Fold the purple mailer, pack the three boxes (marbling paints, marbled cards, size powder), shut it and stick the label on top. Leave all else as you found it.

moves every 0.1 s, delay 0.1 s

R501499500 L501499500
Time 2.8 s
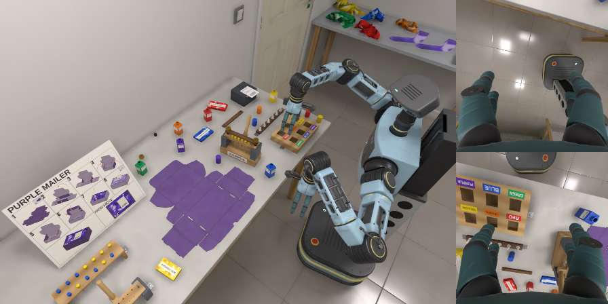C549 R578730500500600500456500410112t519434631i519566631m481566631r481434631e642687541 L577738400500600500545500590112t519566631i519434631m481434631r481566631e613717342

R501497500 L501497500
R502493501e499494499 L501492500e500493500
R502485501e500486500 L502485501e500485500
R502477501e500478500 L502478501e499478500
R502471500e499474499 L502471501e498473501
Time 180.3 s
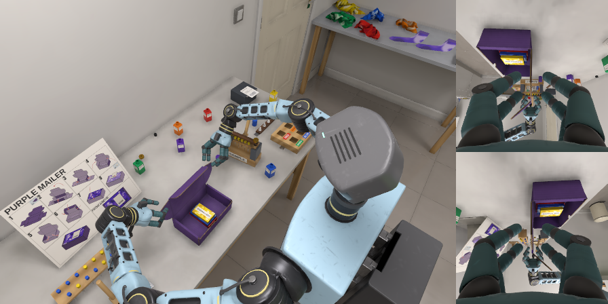C549 R486735440459571443579497439028t519478630i519522631m481522631r481477630e568665436 L443735383544571555420503560030t519523630i519477630m481477630r481523630e460683290

Rt500499501 Lt500501500i500500501m500499500r500500501
L503501501500499500500t500497500i500505499m500505500r500495499
Rt500506500i500495500m500494500r500505500 Lt500497501i500503500m500503501r500497500
Rr500506500 Li500504500r500496500
Rt500506499m500494499r500506499 Lt500496501i500504501m500503501r500496501
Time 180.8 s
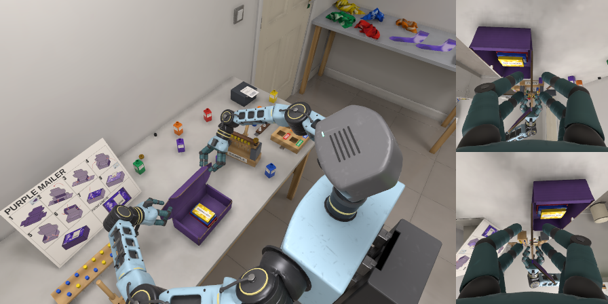C549 R484738439459571443580497439026t519479631i519521631m481521632r481479631e567666435 L445738386544571555419503559024t519521631i519481630m481480631r481519630e460684291

Rt500506500i500495500m500494500r500506500 Lt500496500m500504500
Rt500505500i500495500m500494500r500505500 Lt500495500i500504500m500505500r500496500
Rt500505500i500495500m500495500r500505500 L501499499t500495500i500505500m500505500r500495500
Rt500505500i500495500m500494500r500505500 Lt500495500i500505500m500505500r500495500
Rt500505500i500495500m500494500r500505500 Lt500495500i500505500m500505500r500495500
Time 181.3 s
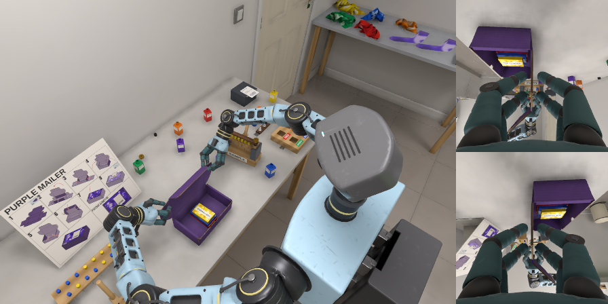C549 R484738439459571443579497439010t519488631i519514631m481513631r481487631e567666435 L445738386544571555419503559012t519514631i519486631m481486631r481514631e460684291

Rt500505500i500495500m500494500r500505500 Lt500495500i500505500m500505500r500495500
Rt500505500i500495500m500494500r500505500 Lt500495500i500505500m500505500r500495500
Rt500501500i500495500m500499500r500505500 Lt500495500i500505500m500505500r500495500
Rt500499500i500498500r500501500 Lt500499500i500505500m500505500r500499500
Rt500504498i500495498m500493497r500505498 Lt500497499i500504498m500504499r500495498
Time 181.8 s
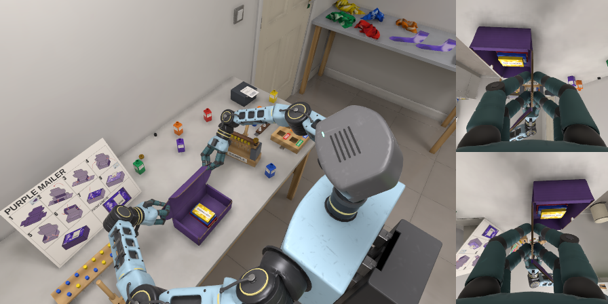C549 R484738439459571443580497439001t519492632i519509632m481509632r481492632e567666435 L445738386544571555419503559000t519508632i519492632m481492631r481508632e460684291

Rt500508496i500491495m500487494r500510495 Lt500494497i500509495m500508496r500490495
Rt500511495i500488494m500485493r500513493 Lt500491495i500513493m500512493r500486493
hold
Rt500509496
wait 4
L500499499
hold
hold
hold
R507499495501511501500 L506499495501489502500
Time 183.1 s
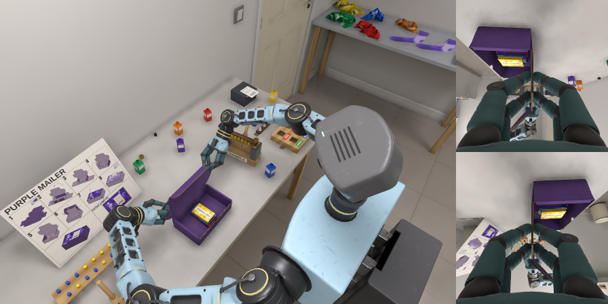C549 R484738439459571443580497439000t519494631i519508631m481507631r481493631e567666435 L444738386544571555420503559000t519507630i519493631m481493631r481507631e460684291

R512500491503523502500e543477524 L511499491501477503500
R516500485503534503500e555469525 L518500488502466504500
R518500481502541504500e547467518 L522501488502459504500
R516500479501545504500 L524501489503456503500
R513500478500546505500 L526501493505455501500
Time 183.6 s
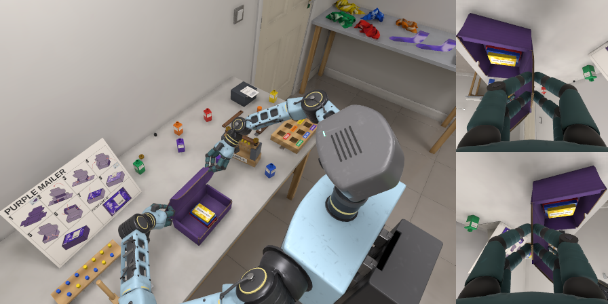C549 R488738436441571462556502417000t519493631i519507631m481507631r481493630e583657442 L448738383519572567404498529000t518508631i519494631m481492631r481507630e461682275

R510500479499546505500 L527501496506456501500
R506499479499548505500e480483494 L526501501506452501500
R503500478499554505500e476511494 L524501506506445501500
R503503477499557505500e477543493 L522500510508441501500
R503505478499555506500e471555488 L521500511510443502500t500492497i500511495m500509496
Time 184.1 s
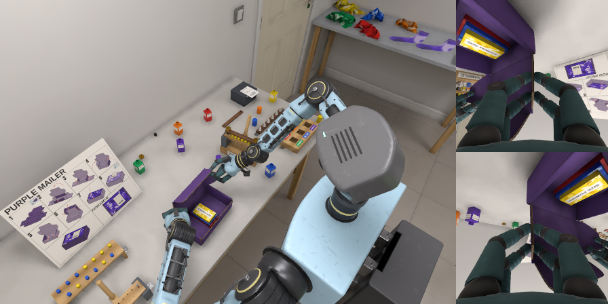C549 R490738427426565518479503402000t519493631i519507631m481507631r481493631e579651441 L458739382464568564411496454000t518508631i519494631m481494630r481508631e472698273

R506508480502544510500e471557483 L521504507513453506500
R509511481507531517500e474552480 L521509499516468513500
R513514481511518522500 L521513492518481518500
R514516483514508524500e493551480 L519515489518491521500i500510495m500512495r500489495
R514518485515502523500e504553480 L517517489518497522500
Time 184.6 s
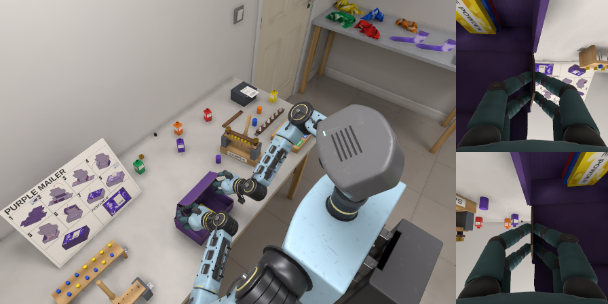C549 R494742420434547559433498426000t519493631i519507631m481507631r481493630e570673434 L465742382425548547448502415000t518509631i519494630m481492631r481506630e489713282

R513519488516500523500e511556478 L515519490517500522500
R511520490515500521500e513553476 L514520492516500521500
R510519491514500520500e512548474 L512519493514501519500
R508517492512499517500e511539475 L510517494512501517500
R507514494511498513500e511531478 L507514495510502514500
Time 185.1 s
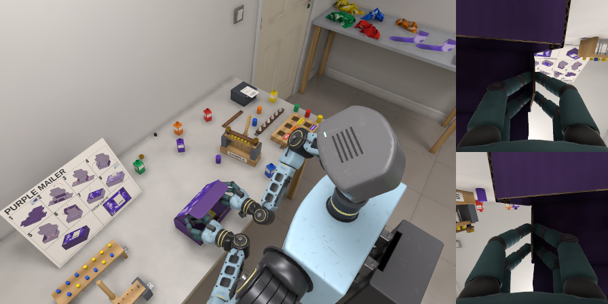C549 R498749416426511566433493426000t519493631i519507631m481507631r481493631e574694424 L470749379416512552448506415000t518509631i519494630m481492631r481506631e495716282

R505510495508498509500e509521484 L505510497507502510500
Re506512491 L503505498
hold
hold
hold
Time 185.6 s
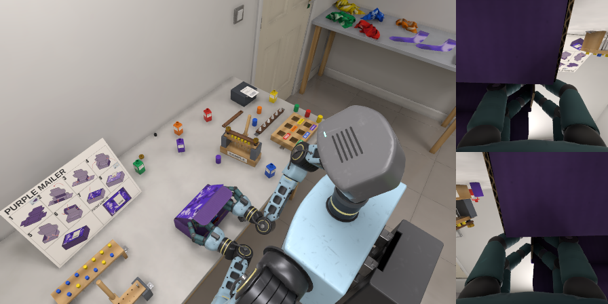C549 R500752415424497565435493424000t519493631i519507631m481507631r481492631e577700420 L471752378416498554446506416000t518509631i519494630m481492631r481507631e496716284

Rt500506498i500491496m500490495r500510496
Rt500502500i500497499m500497499r500503499
Rt500499500i500501500m500501500r500499500
Rt500497500i500503500m500503500r500497500
Rt500495500i500505500m500505500r500495500
Rt500486499i500514500m500515499r500486499
Rt500485499i500512500m500513500r500487499
Rt500487499r500492500
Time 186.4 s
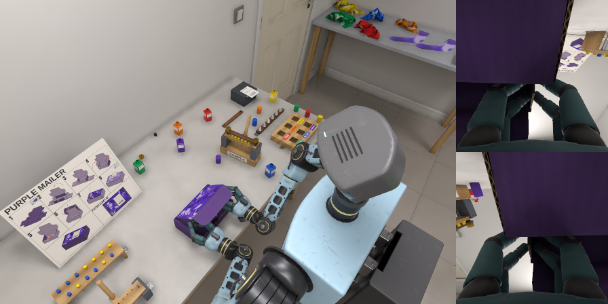C549 R499752415424498565435493424018t519482631i519516631m481516631r481483631e577700420 L471752378416498554446506416000t518508631i519494630m481492631r481507631e496716284

Rt500496500m500504500
Rt500502500
hold
Rt500503500r500501500
hold
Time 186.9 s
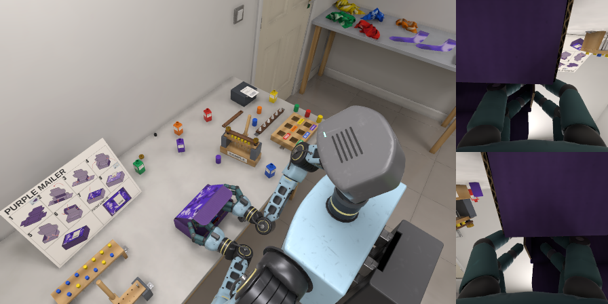C549 R499752415424498565435493424029t519477631i519522631m481522631r481478631e577700420 L471752378416498554446506416000t518508631i519494630m481492631r481507631e496716284

hold
R502500499
R507500495e507504499
R513500490e513507498
R518500486e515509497
R520500485e516509497
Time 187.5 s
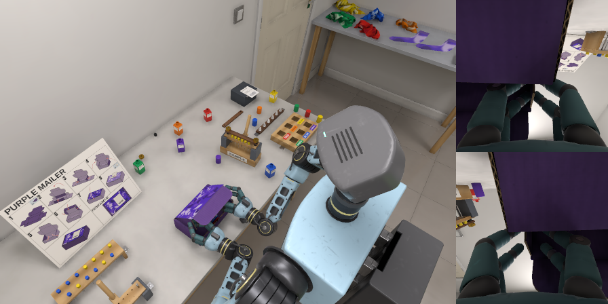C549 R503752413424498565435493424028t519478631i519522631m481522631r481478631e580701420 L471752378416498554446506416000t518508631i519494630m481492631r481507631e496716284

R521499487501499499500e519507500
R524497493501498497500
R531493504501494493500 Lt501491496i499509496m499513494
R538488515501490488500t500494500i500506500m500506500r500493500
R537481523501485482500t500483500i500517500m500517500r500483500e553455545
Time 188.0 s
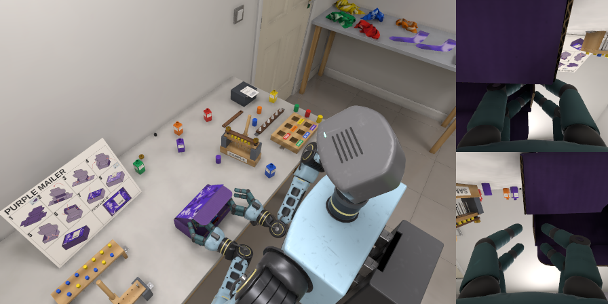C549 R514750411420503560440499420030t519477631i519523631m481523631r481477631e591699426 L471752378416498554446506416000t519508631i519494630m481492631r481507631e496716284

R532477526501481476500e565443542
R519472522501477472500e566436534
R507469516501475470500e559433524
R498468511501474469500e551439513
R494468509501473469500e540446505
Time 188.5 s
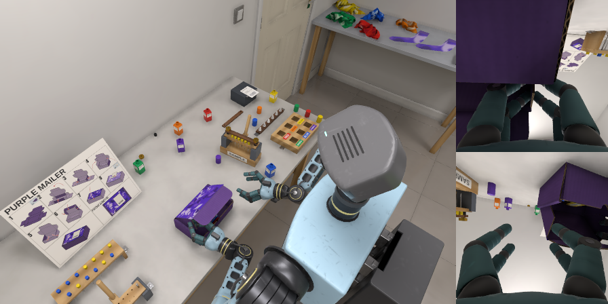C549 R522741420414538534471519406061t519461631i519538631m481539631r481462631e616673439 L471752378416498554446506416000t519508631i519494631m481492631r481507631e496716284

R491469506500473469500r500499500e524449505
R488469503499473470500
R482472497499473470500e477450511 Le501501500
R477476491500473470500e452449511
R471482485500473468500e432453509
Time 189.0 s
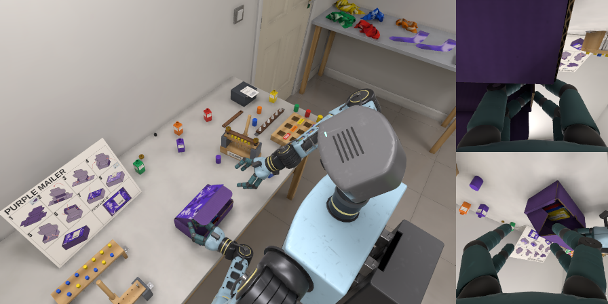C549 R517730420433574503519521404061t519461631i519539631m481539631r481461631e615652443 L471752378416498554446506416000t519508631i519494631m481492631r481507631e496717284

R466486481501474467500e423462504
R463488476501474467500e414472495
R461490472500473467500e410484486
R459496467500473467500
R457502461499473468500
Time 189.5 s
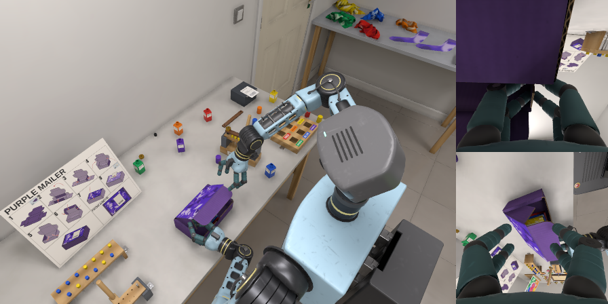C549 R502727412478597487560503420061t519461631i519539631m481539631r481461631e580641441 L471752378416498554446506416000t519508631i519494631m481492631r481507631e496716284

R458511458499476471500
R462519457499479475500
R474527465500485482500e438531449
R486530475501490489500
R495523487501495495500
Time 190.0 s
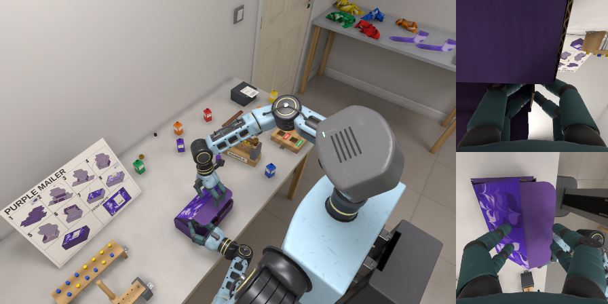C549 R488736396518597485577477440061t519461631i519539631m481539631r481461631e548653421 L471752378416498554446506416000t519508631i519494631m481492631r481507631e497716284

R500513495 L501500500
hold
hold
hold
Lt500493497i500508497m500511495r500491496
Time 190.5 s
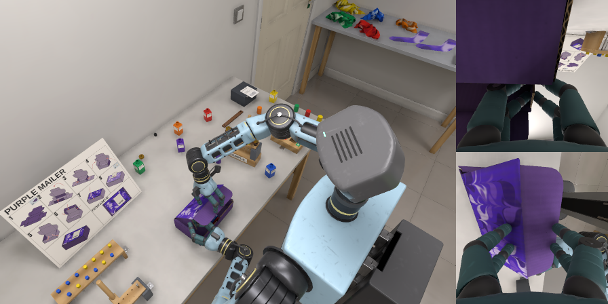C549 R488739395519597486578476442061t519461631i519539631m481539631r481461631e546655419 L471752378416498554446506416000t519508631i519494631m481492631r481507631e497716284

Rt500499501 Lt500497499i500503499m500504498r500497498
Lt500501500i500499500m500499500r500501500
Rt499500501 Lt500503500i500497500m500497500r500503500
Lt500505500i500495500m500495500r500505500
Lt500514500i500484500m500485500r500516500
Lt500514500i500486500m500487500r500514500
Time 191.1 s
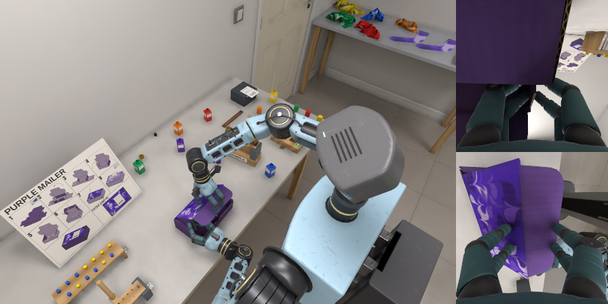C549 R488739395519597486578476442062t518461632i519539631m481539631r481461631e546655419 L471752378416498554446506416012t519516631i519488631m481486631r481513631e497716284

Rt500500499 Lt500508500m500491500r500510500
hold
Lt500499500i500498500
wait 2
L502499499t500499500i500501500m500501500r500499500
L507500495t500496499i500506499m500506499r500494499
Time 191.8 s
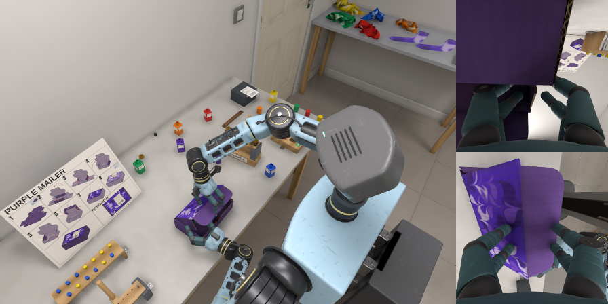C549 R488739395519597486578476442062t518460631i519539631m481539631r481461631e546655419 L471752378416498554446506416030t519523631i519477631m481477631r481523631e497717284

L514500491t500499500i500501500m500501500r500499500
L519500488
L521499486
L520499482
L517497477t500505500i500495500m500495500r500505500
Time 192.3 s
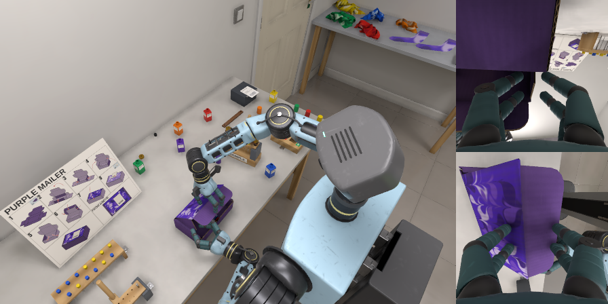C549 R488739395519597486578476442062t518460631i519539631m481539631r481461631e546655419 L478752373416498554446506416027t519522631i519479631m481478631r481521631e499717280

L509494467501499498500t500517500i500483500m500483500r500517500
L500490457501499494500t500526500i500473500m500474500r500526500
L490489456503497485500
Rt501501500 L484490462505494475500
L481492475507492465500
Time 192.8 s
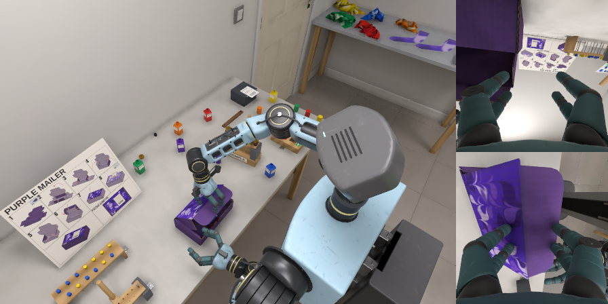C549 R488739395519597486578476442062t518460631i519539631m481539631r481461631e546655419 L477749357415511552450517415078t519548631i519453631m481454631r481546631e495712265

Rt501501501 L480494487508491458500i500498500e481480477
L481495499508490455500e480482486
L482495508508490453500r500501500e479484494
L483496514508490453500e479486500
L483496518509490452500
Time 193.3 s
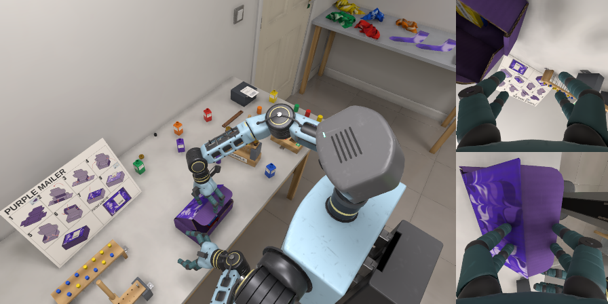C549 R488739395519597486578476442062t519461632i519539631m481539631r481461631e546655419 L469748356431558544485549414081t519549631i519451631m481452631r481548631e487704259

L483497519509490452500
Rt499500499 L483497519509491452500
L483498518509491451500
L482498518509491451500
L483498518509490451500
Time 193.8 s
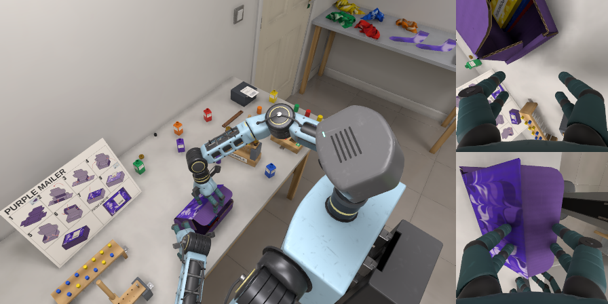C549 R488739395519597486578476442062t518461631i519539631m481539631r481461631e546655419 L462749364478586546535551422081t519549631i519451631m481452631r481548631e478699262

L486499519509490452500
L492502518509490452500
L499506518509490452500
L506510517509490451500
L510511517509490453500
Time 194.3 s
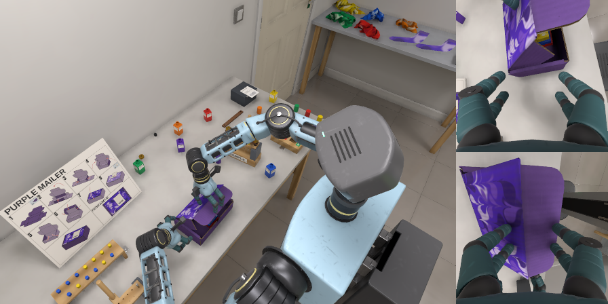C549 R488739395519597486578476441062t518461631i519539631m481539631r481461631e546655419 L459750372531576557574519435081t519549631i519451631m481452631r481548631e476702271

Rt500500501 L510509512507493466500
hold
Rt501501501
hold
hold
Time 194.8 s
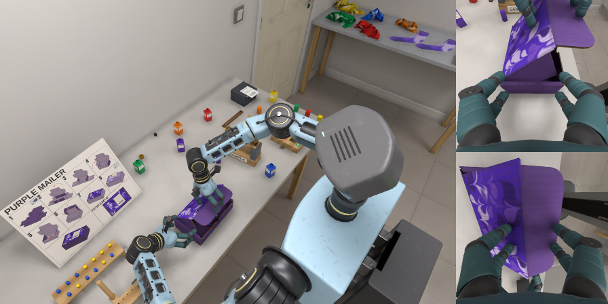C549 R488739395519597486578476442062t519461632i519539631m481539631r481461631e546655419 L462752375548560564580500440081t519549631i519451631m481452631r481548631e478705277

Rt500501500 L501499500500500500500
Rt500501499
hold
Lt500502500i500498500m500498500r500502500
Lt500513499i500487499m500486499r500513499
Lt500528494i500470493m500470493r500530493
Lt500536487i500461485m500461485r500539485
